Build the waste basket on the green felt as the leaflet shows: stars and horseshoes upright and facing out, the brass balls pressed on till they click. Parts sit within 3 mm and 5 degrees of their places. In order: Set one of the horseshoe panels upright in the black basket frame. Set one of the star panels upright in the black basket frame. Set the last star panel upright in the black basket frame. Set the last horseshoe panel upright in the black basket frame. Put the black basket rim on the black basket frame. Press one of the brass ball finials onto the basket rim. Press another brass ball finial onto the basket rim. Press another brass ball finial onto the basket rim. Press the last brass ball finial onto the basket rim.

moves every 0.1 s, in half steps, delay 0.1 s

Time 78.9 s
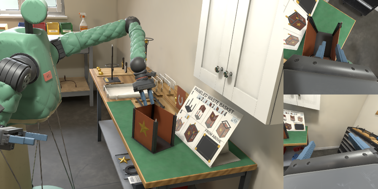C522 R422631455600507495498458409110e315730507 L517658599530584456417500444033e483578742

L555496594500508500500e460520572
L558496599500508500500e456520569
L555498596500508500500
L555498596501508498500
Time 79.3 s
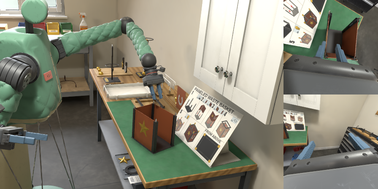C522 R423631455600507495498458409110e315730507 L529658619527584454414499449033e473581758

L557498596501510498500
L555498596500510500500e467528543
L558498599502508501500e469522539
L558496599502508501500e472524534
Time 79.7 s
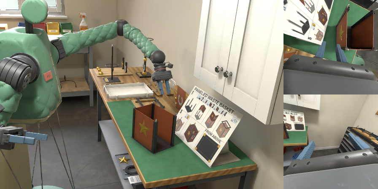C522 R423631455600507495498458409110e315730506 L542658640524584452411500455033e464588770

L555498596500508500500e476524529
L558496599500508500500
L556498596500508500500
L556498596501508498500
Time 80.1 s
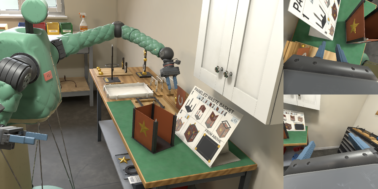C522 R422631455600507495498458409110e315730507 L554658661521585451408500461033e457592778

L555498596501508498500
L553498593502508501500e496514505
L551500585502508501500e505510497
L543506570500506500500e507514496
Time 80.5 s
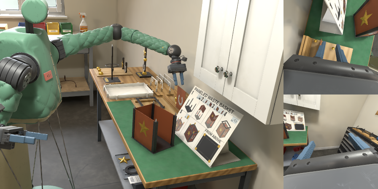C522 R423631456600507495498458409110e315730507 L566658681517585450406500467033e454597781

L529512552500504500500
L515510529
L505508512502502499500
L499504502
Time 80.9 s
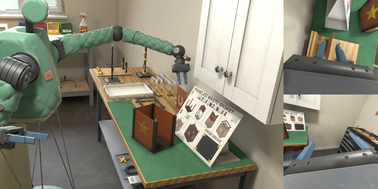C522 R423631456600507495498458409110e315730507 L572661691516585449405499469033e454600782

hold
hold
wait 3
L497496495
L498496493
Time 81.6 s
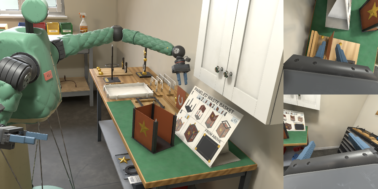C522 R423631455600507495498458409110e315730507 L572662691516585450405500470033e455600782

hold
hold
hold
L496510499
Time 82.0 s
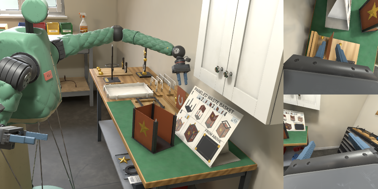C522 R423631455600507495498458409110e315730507 L572662691516585450405500470033e455600781

L497526497
L497544497
L499552498
L498542499
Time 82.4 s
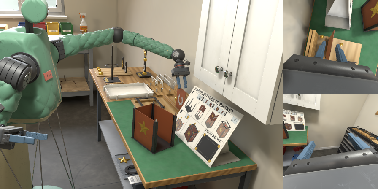C522 R423631455600507495498458409110e315730507 L572669690516585450405500470033e455602781

L496524499498500499500
Le508502494
L497498497
hold
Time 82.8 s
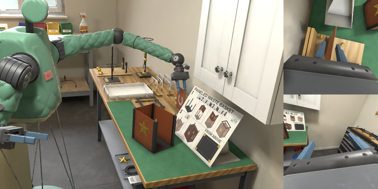C522 R423631456600507495498458409110e315730507 L572674690516585449405500470033e456605781

hold
L498496499500500500467
hold
L498496499
hold
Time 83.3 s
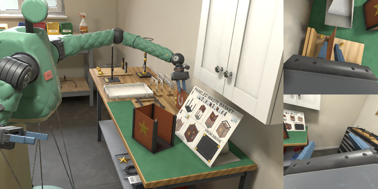C522 R423631455600507495498458409110e315730507 L572674690516585449405500470012e456605781

L498494499
L496486499
L496472499
L497446497500498500500
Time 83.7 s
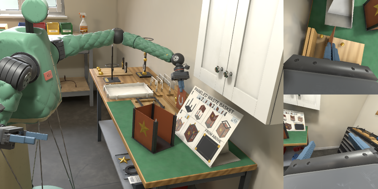C522 R423631455600507495498458409110e315730507 L572673690516585449405500470002e456604781

L494426492500496500500
L486414484500490500500
L479414471502482501500e494462500
L472424459502474501500e492454500
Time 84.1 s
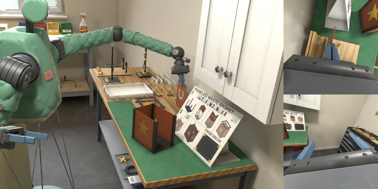C522 R423631456600507495498458409110e315730507 L571661689518585450406500466002e454600782

L466432449500468500500e495454496
L461436446500466500500
L459438445501464502500
L458438443501462502500
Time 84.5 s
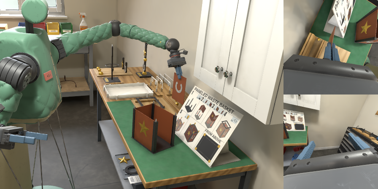C522 R423631455600507495498458409110e315730507 L565647679528585456416500446002e451590783

L458440443500464500500
L458438443500464500500
L458438443499462502500e515444469
L457438445501462502500
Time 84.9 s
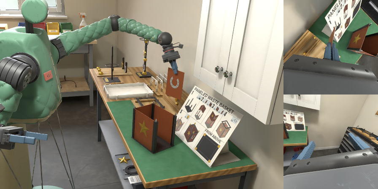C522 R423631455600507495498458409110e315730507 L556635667538586466433500426002e451580780

L456440442502462501500
L460446441502462501500
L466452437499462502500e532442443
L475464431499462502500e540442430
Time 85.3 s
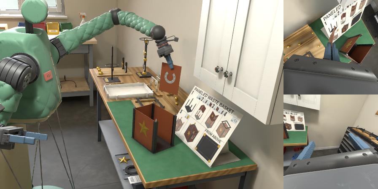C522 R422631455600507495498458409110e315730507 L548623655545587478456500410002e454568773

L483476425500464500500e547446420
L488488416500464500500e555450405
L492492415499462502500e558456396
L494496415499462502500e554462393
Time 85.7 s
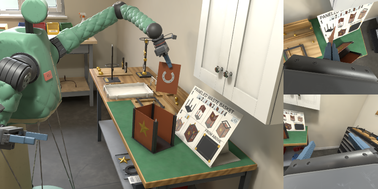C522 R423631455600507495498458409110e315730507 L544618639548587491483500402002e463556757

L494496415500464500500e551464390
L492494415500464500500e548468387
L492496415499462502500e544472384
L492496417498464501500e538480384
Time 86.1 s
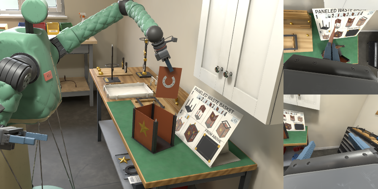C522 R423631455600507495498458409110e315730507 L544618620548588505511500401002e473547734

L492494417498464499500e535482381
L491494419500464500500e533488380
L492496417499464502500e529492379
L493502421499466502500
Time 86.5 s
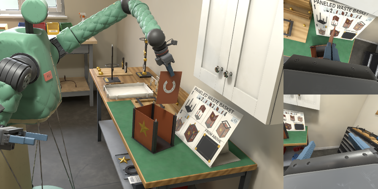C522 R423631455600507495498458409110e315730507 L542618602544588518537500407002e480542710

L492504429500468500500
L493510450498478499500
L494514467498486499500
L497514487500492500500
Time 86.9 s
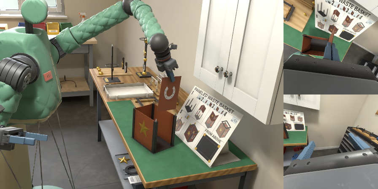C522 R423631455600507495498458409110e315730507 L541621586538589527557500418002e484542690

L497510497
hold
hold
hold
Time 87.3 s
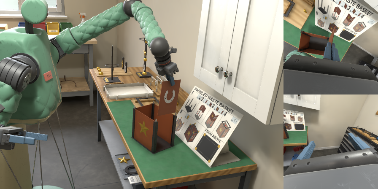C522 R423631455600507495498458409110e315730507 L541624584537589528560500420002e485543686

hold
hold
L498496506
L498496508
hold
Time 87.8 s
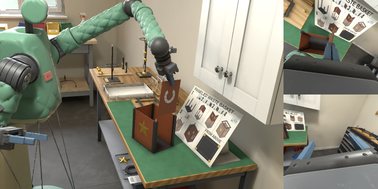C522 R423631455600507495498458409110e315730507 L541624584537589528560500420002e485543686

hold
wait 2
L498500501
L497504503
L497506503
